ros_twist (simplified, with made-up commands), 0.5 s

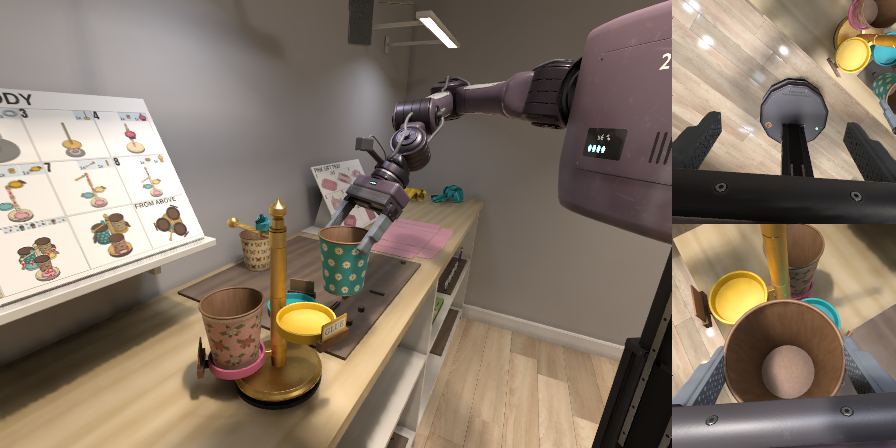R 462 -179 241, 59 31 -74, 46 -89 0, 94. L 498 117 520, 0 0 -100, 0 -100 0, 110. Base. Camera 557 398 443, -12 -95 -29, -99 12 4

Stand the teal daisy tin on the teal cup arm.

right_twist: {linear: {x: 0.158, y: -0.003, z: -0.008}, angular: {x: -0.03, y: 0.00, z: 0.00}}
right_gripper: {position: 0.084}
left_twist: {linear: {x: 0.001, y: 0.000, z: 0.000}, angular: {x: 0.00, y: 0.00, z: 0.00}}
left_gripper: {position: 0.110}
cmd_vel: {linear: {x: 0.000, y: 0.000}, angular: {z: 0.000}}
